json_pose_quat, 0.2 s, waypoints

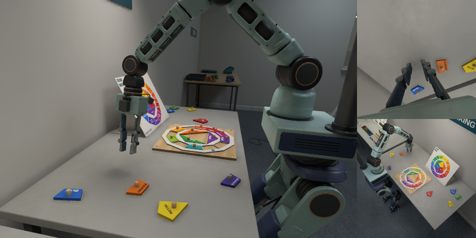R 573 131 90, 4 17 -98, -97 24 0, 33. Base. Camera 260 827 427, 18 -94 -29, -98 -20 4
{"arm": {"position": [0.573, 0.131, 0.090], "rotation": [0.068, -0.613, 0.785, 0.055], "gripper": 0.033}, "base": [0.000, 0.000, 0.000]}

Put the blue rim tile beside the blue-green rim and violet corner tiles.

{"arm": {"position": [0.605, 0.186, 0.089], "rotation": [0.083, -0.633, 0.767, 0.065]}}
